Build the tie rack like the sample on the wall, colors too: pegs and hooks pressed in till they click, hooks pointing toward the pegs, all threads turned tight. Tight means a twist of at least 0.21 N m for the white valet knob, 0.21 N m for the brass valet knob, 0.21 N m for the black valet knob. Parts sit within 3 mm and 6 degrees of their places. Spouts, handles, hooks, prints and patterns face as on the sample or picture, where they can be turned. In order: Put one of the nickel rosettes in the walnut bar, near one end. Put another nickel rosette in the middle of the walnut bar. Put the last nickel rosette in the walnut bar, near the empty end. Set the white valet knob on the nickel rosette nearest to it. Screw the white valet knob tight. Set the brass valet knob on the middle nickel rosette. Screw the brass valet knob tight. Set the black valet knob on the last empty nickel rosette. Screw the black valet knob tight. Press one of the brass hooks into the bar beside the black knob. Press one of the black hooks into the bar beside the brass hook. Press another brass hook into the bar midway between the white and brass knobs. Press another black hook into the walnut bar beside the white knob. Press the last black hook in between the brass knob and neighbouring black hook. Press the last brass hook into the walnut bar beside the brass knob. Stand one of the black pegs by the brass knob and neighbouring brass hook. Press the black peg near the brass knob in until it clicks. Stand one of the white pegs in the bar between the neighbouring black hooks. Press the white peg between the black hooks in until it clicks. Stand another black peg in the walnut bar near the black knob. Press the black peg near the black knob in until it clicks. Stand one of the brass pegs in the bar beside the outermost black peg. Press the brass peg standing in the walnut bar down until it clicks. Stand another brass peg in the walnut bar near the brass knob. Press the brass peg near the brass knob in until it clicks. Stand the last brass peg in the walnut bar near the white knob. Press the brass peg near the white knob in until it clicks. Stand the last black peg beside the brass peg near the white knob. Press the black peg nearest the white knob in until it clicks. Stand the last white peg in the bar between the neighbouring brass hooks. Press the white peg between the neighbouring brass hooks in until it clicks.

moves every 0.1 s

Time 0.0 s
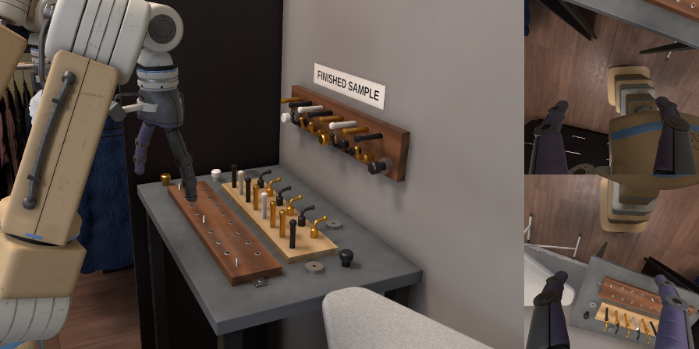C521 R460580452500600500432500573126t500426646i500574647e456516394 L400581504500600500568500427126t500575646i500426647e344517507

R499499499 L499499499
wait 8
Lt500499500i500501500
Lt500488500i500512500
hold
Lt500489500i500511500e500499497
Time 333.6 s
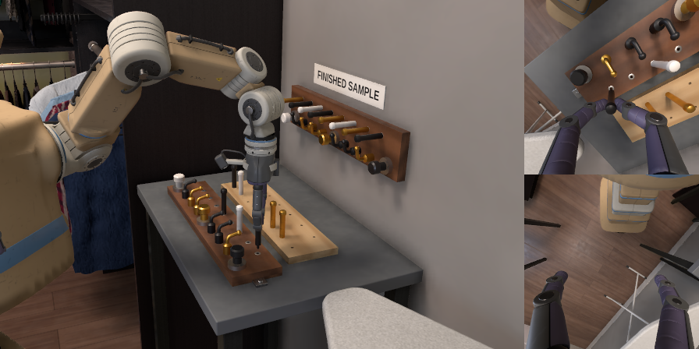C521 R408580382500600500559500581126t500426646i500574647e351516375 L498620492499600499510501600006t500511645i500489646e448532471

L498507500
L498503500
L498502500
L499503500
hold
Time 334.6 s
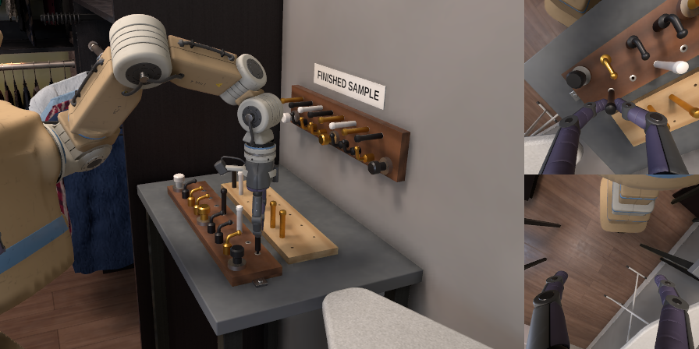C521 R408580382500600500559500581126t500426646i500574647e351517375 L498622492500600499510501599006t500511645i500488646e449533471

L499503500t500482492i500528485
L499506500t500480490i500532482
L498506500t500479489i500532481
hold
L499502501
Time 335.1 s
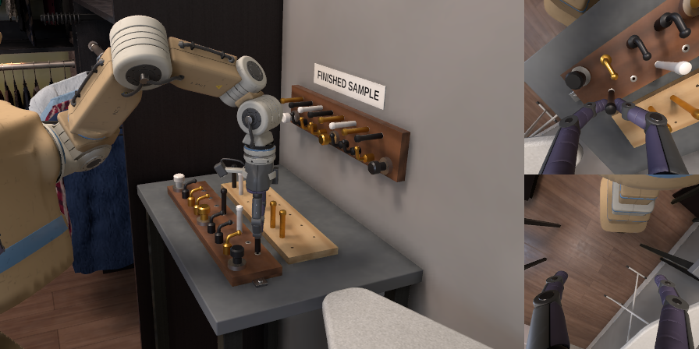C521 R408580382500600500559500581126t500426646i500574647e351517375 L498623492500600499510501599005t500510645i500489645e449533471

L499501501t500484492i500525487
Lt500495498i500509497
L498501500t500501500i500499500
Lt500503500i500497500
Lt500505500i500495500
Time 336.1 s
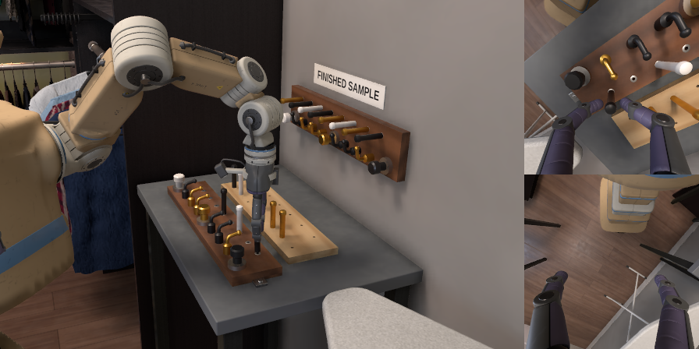C521 R408580382500600500559500581126t500426646i500574647e351516375 L498623492500600499510501599024t500520646i500480646e449534471

L499489500
L498484500
L497481499
L497482499
L498486500501500499500
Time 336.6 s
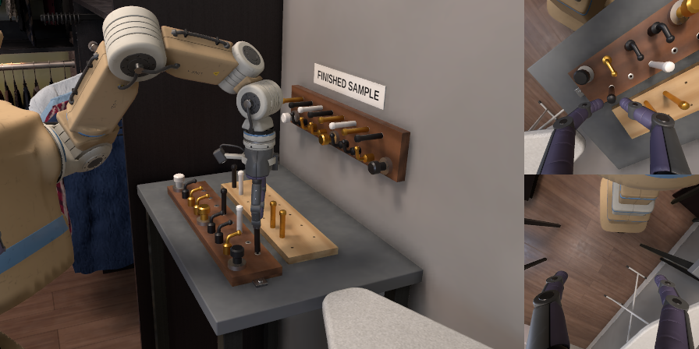C521 R408580382500600500559500581126t500426646i500574647e351516375 L497615492500600499510501599023t500520646i500480647e446530472

L499492500
hold
hold
Lt500495500i500506500
L498498500
Lt500495500i500506500
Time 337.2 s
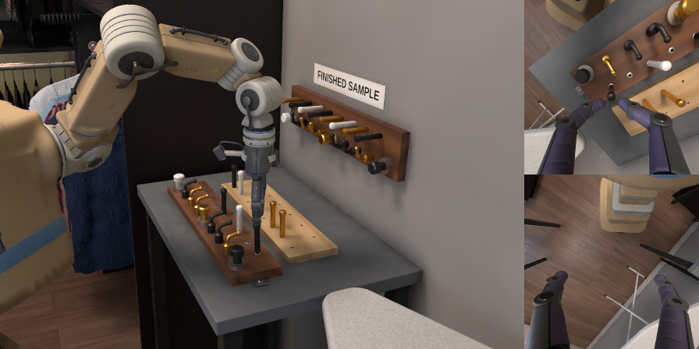C521 R408580382500600500559500581126t500426646i500574647e351517375 L497614492500600500510500600016t500517646i500484647e445529472

Lt500495500i500506500
Lt500495500i500506500
Lt500495500i500506500
Lt500495500i500506500
Lt500495500i500506500
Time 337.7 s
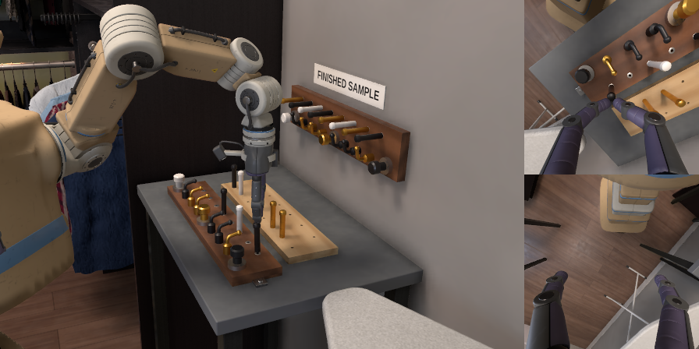C521 R408580382500600500559500581126t500426646i500574647e351517375 L497614492500600500510500600001t500510646i500492647e445529472

L499499500t500495500
L499502500t500494497i500510495
L499506500t500492496i500513494
L498508500t500496498i500506497
L498508499t500493498i500510496
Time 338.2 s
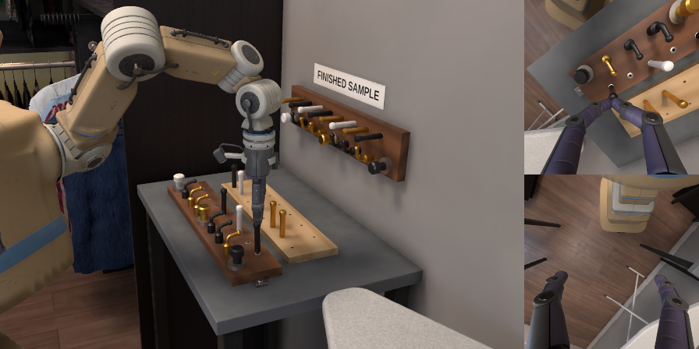C521 R408580382500600500559500581126t500426646i500574647e351516375 L497616492501600500510500600000t500507646i500495647e446530472

L499510499
L500511500
hold
hold
L499505500
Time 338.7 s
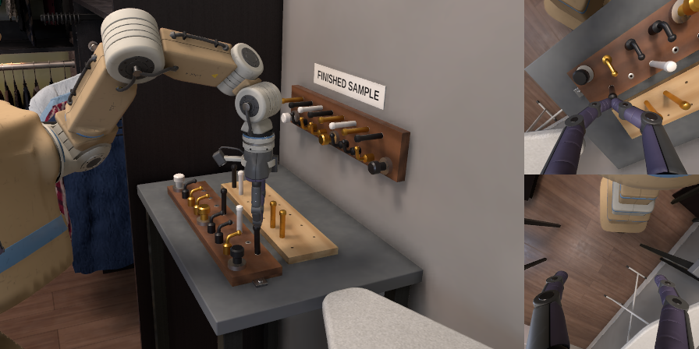C521 R407580381500600500559500581126t500426646i500574647e351517375 L497617492501600500510500600000t500507646i500494647e446531471

L499502501
hold
hold
L498502500
hold
L498501500
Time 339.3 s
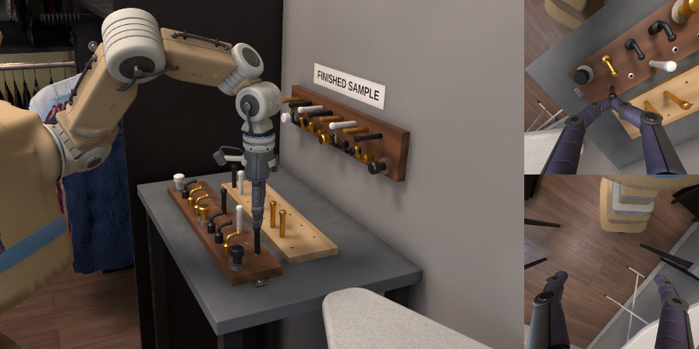C521 R408580382500600500559500581126t500426646i500574647e351517375 L498617492501600500510500600000t500506646i500494647e446531471

L499494501500501501500t500499498i500505497
L501486504500505500500t500508500i500494499
L509484518500517500500t500514500i500486500
L518488533500530500500i500486500
L523496539500537500500t500508500
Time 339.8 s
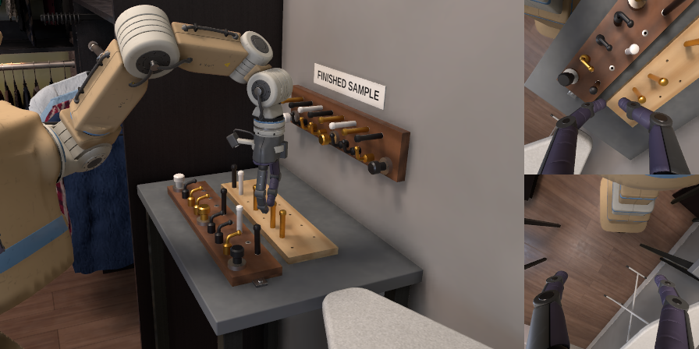C521 R408580382500600500559500581126t500426646i500574647e351516375 L503612501500600500541500591020t500519646i500483647e450530478

L522502538500537500500i500495500
L516507528500529499500
L508508516500518499500
L502504507500509499500
hold
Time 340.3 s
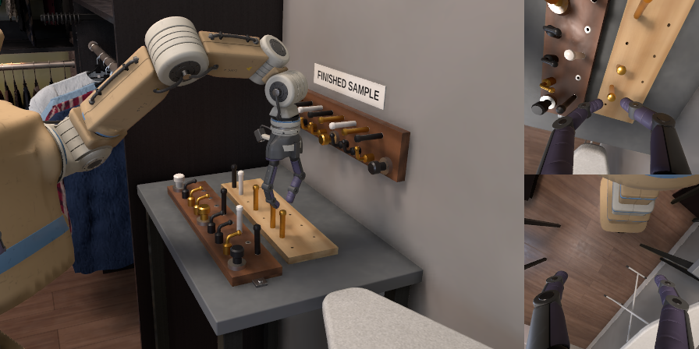C521 R408580382500600500559500581126t500426646i500574647e350517375 L510615512500600500572500569025t500521646i500480647e460535487

L499499500
L499499500
L499500500
L499505499
L499512499
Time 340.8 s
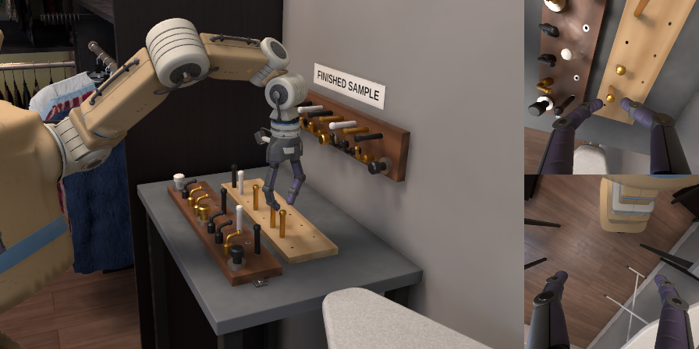C521 R408580382500600500559500581126t500426646i500574647e351516375 L511617512500600500572500569025t500521646i500480647e461536487

L498516499
L498516500
L499512500
L498508500
hold
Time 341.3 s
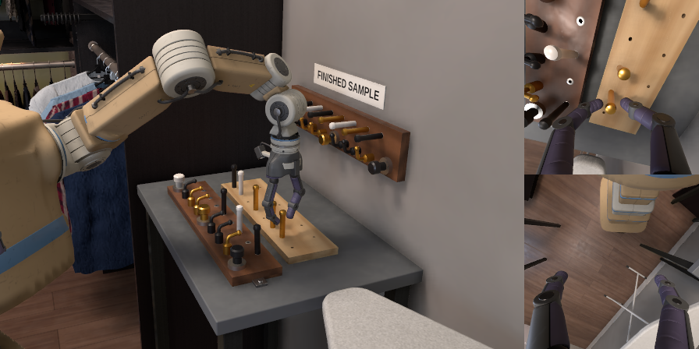C521 R408580382500600500559500581126t500426646i500574647e350516375 L510625512500600500572500569025t500521646i500480647e463540484

hold
hold
Lt500495500i500505500
hold
Lt500495500i500505500
Lt500495500i500505500
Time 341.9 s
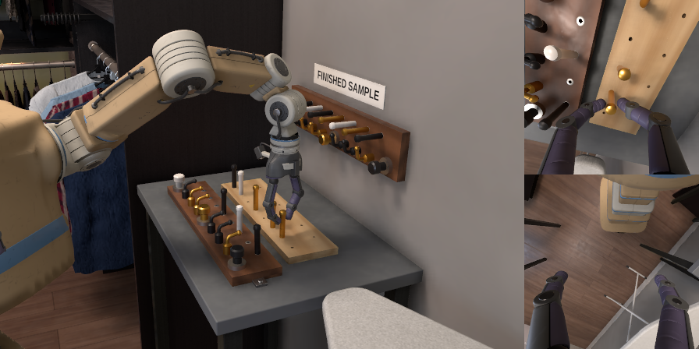C521 R408580382500600500559500581126t500426646i500574647e350516375 L510625512500600500572500569015t500516646i500484647e463540484

Lt500495500i500505500
Lt500495500i500505500
Lt500497500i500502500
Lt500494497i500510496
Lt500488494i500519491
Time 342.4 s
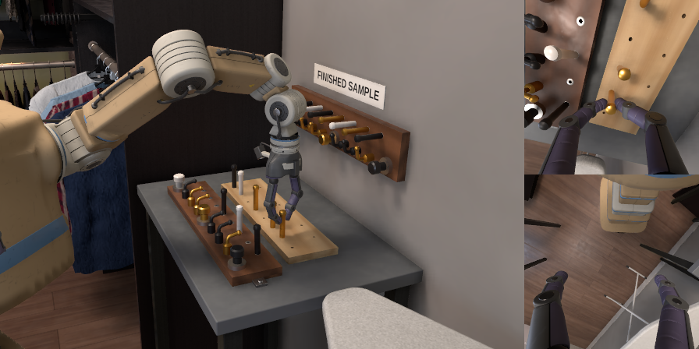C521 R408580382500600500559500581126t500426646i500574647e350517375 L510624512500600500572500569007t500512646i500488647e463540484

Lt500484491i500526486
L499497500
L499494500t500484492
L498489499
L498483499
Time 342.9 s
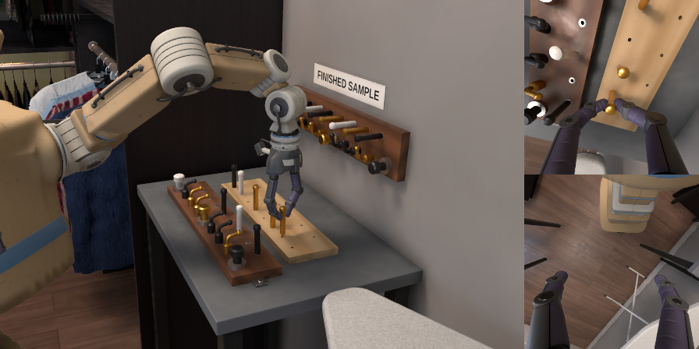C521 R408580382500600500559500581126t500426646i500574647e350517375 L510622512500600500572500569006t500511645i500488646e463539485

L492479497500502500500
L481475492500505500500
L471479487500508501500
L464489483500510501500e477491474
L466498484500509501500e476491477
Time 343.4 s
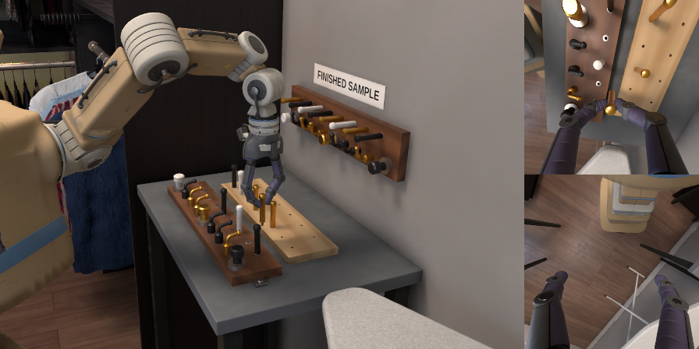C521 R408580382500600500559500581126t500426646i500574647e351516375 L498613506500600500580500560006t500511645i500488646e453533477

L474501488500506501500e482494484
L484501494500503501500e491498491
L493500498
hold
hold
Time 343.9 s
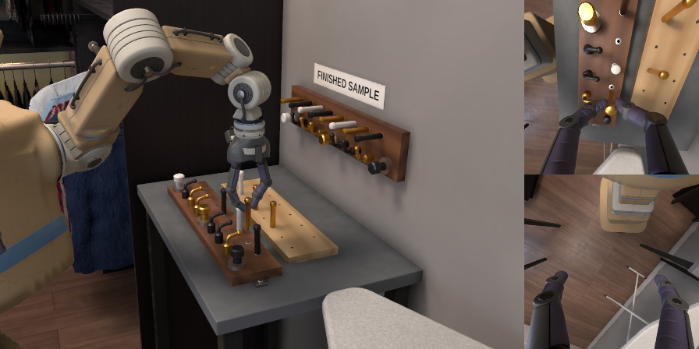C521 R408580382500600500559500581126t500426646i500574647e351516375 L492614503499600500583501556006t500511645i500488646e448531472

hold
L499506499
L499514499499500500500
L499515500
L499511501
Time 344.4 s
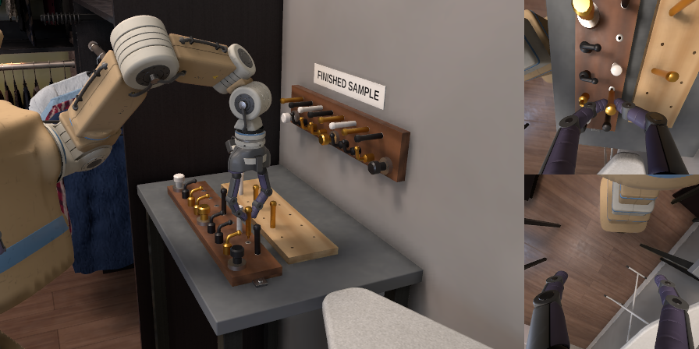C521 R408580382500600500559500581126t500426646i500574647e351516375 L492620503499600499583502556006t500511645i500488646e450533472

L499506500500500500500
L499504500
L498503500
L498502500
hold
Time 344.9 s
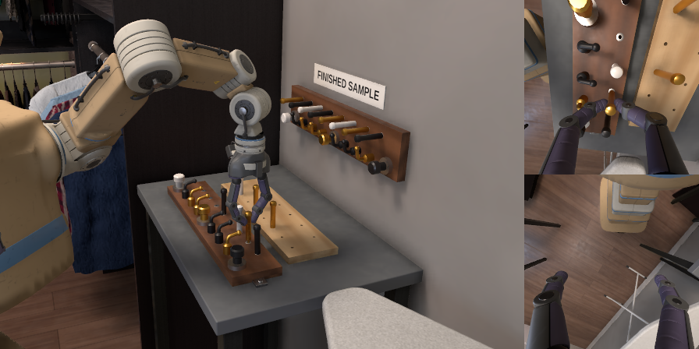C521 R408580382500600500559500581126t500426646i500574647e351516375 L492622503499600499583502556005t500511645i500489646e451535471

L499501500
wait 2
L499504500t500482491i500529484
L499507500t500480490i500532482
L499506500t500479489i500532481
hold
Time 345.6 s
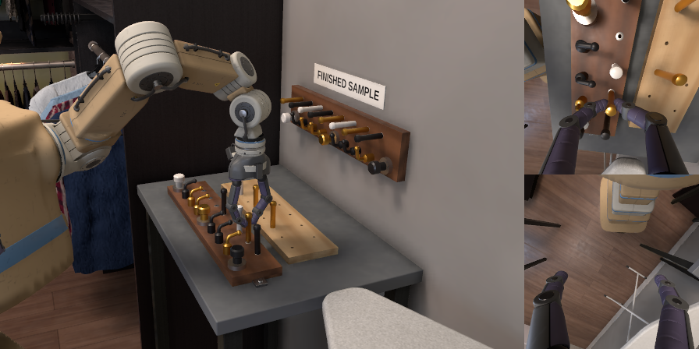C521 R408580382500600500559500581126t500426646i500574647e351516375 L493623503499600499583501556005t500510645i500489646e452536471

L499503500
L498501500t500484492i500525487
Lt500494498i500509497
Lt500501500i500499500
Lt500503500i500497500
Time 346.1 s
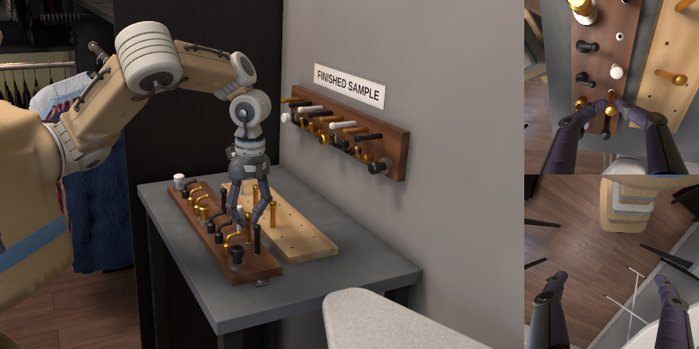C521 R408580382500600500559500581126t500426646i500574647e351516375 L492623503499600499583502556008t500512645i500487646e452535471

Lt500505500i500496500
Lt500508500i500493500
Lt500507501
Li500496501
L499497499
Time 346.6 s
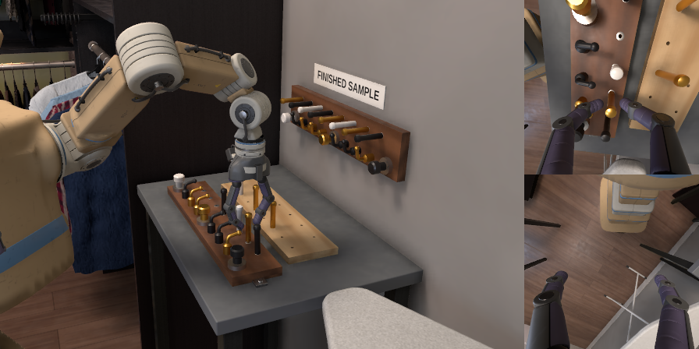C521 R408580382500600500559500581126t500426646i500574647e351516375 L492624503499600499583502556024t500520646i500480646e452536471

L499494499
L499489500
L498484500
L498481500
L498482500501500499500
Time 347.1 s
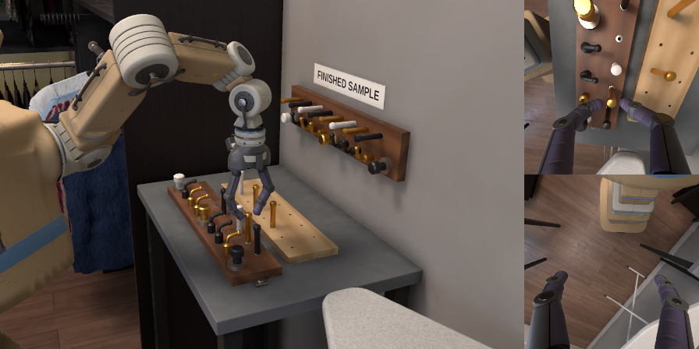C521 R408580382500600500559500581126t500426646i500574647e351516375 L492617503499600499583501556024t500520646i500480647e450533472

L498485500501500499500
L498491499
hold
hold
Lt500495500i500506500
hold
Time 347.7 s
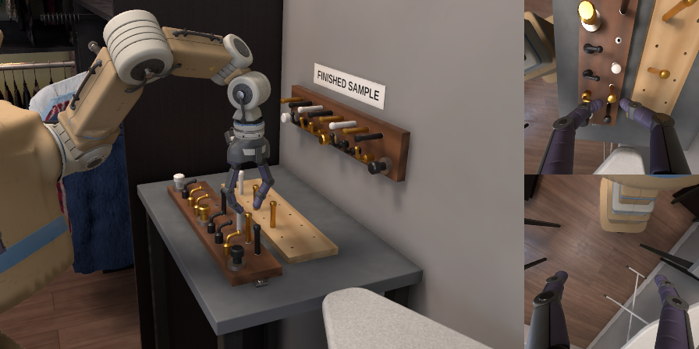C521 R408580382500600500559500581126t500426646i500574647e351516375 L492614503500600500583500556022t500520646i500481647e448531472

Lt500495500
Lt500495500i500506500
Lt500495500i500506500
Lt500495500i500506500
Lt500495500i500506500
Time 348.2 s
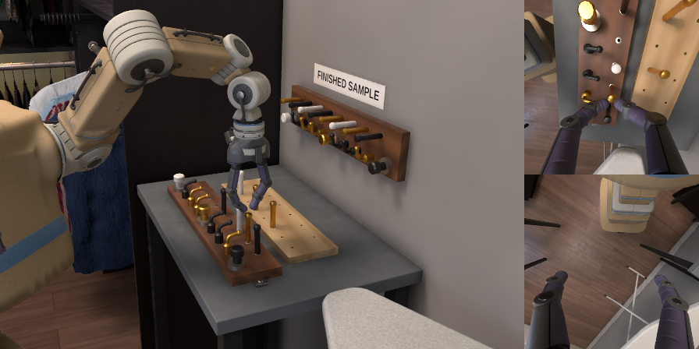C521 R408580382500600500559500581126t500426646i500574647e351516375 L492614503500600500583500556005t500511646i500490647e448531472

Lt500495500i500506500
L499499500t500495500
L499502500t500496498i500506497
L499506500t500489495i500518491
L498507500t500494497i500510495
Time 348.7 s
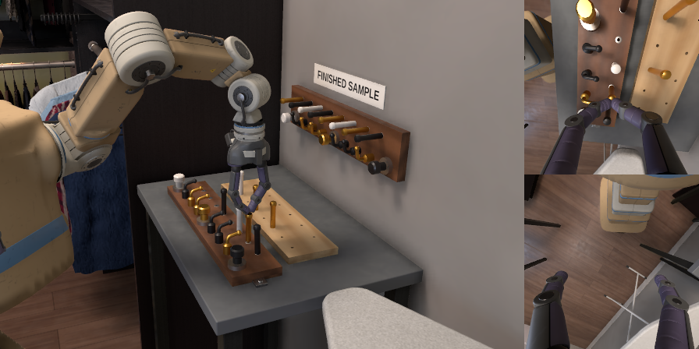C521 R408580382500600500559500581126t500426646i500574647e351516375 L493616503500600500583500556000t500507646i500494647e448532472

L497508499t500496499i500507498
L498510499t500494498i500510496
L499510500
L499507500
L498506500500500500500t500493497i500513494
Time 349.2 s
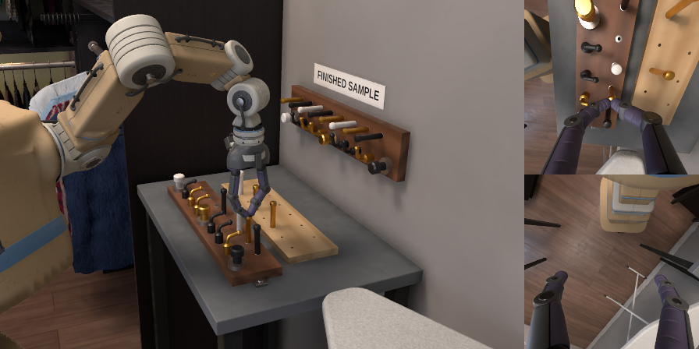C521 R407580381500600500559500581126t500426646i500574647e351516375 L492617503500600500583500556000t500506646i500492648e449533471

L498503500t500494498i500513495
L499500500t500493497i500514494
hold
hold
Lt500491497i500516493
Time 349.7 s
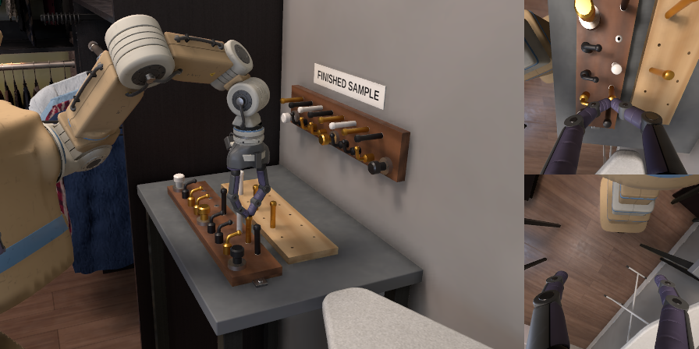C521 R408580382500600500559500581126t500426646i500574647e351516375 L492617503500600500583500556000t500507646i500493648e449533471

Lt500490496i500517492
L498499501
L499493501t500496497i500511494
L501486504500501500500t500507499i500497497
L509485517500504500500t500515500i500487499
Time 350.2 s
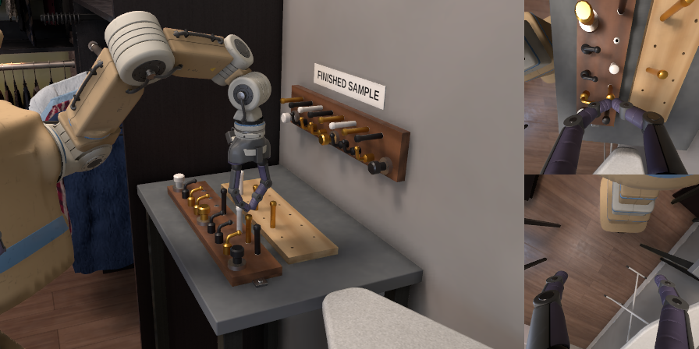C521 R408580382500600500559500581126t500426646i500574647e351516375 L493614505500600500583500555000t500509645i500493645e448532472

L518488532500508500500t500514501i500486501
L523495539500510500500t500509501
L523501538500510500500
L516506528500507499500
L509508517500504499500
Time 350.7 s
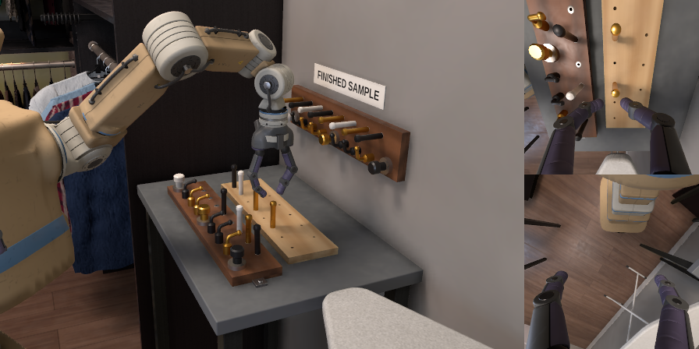C521 R408580382500600500559500581126t500426646i500574647e351516375 L505614522500600499591501542024t500521646i500480647e459533489

L502505506
L499501501
hold
hold
L499505500
